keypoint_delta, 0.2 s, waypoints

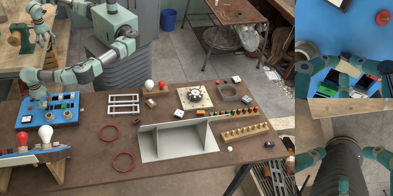R -672 899 1342, 1 100 2, 46 -2 89, 66, tips 0 -41 147, 36 20 147, -35 20 147. L -587 1012 884, 0 100 1, -93 -1 36, 22, tips 0 19 146, 15 -9 146, -18 -10 146. Base. Camera 1903, 0 73 68, 100 -1 0

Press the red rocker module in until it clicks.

R500500502498500494502500502t500500500i500500500m500500500 L502507501514499495486499506t499491496i497502498m508509495 B500500500
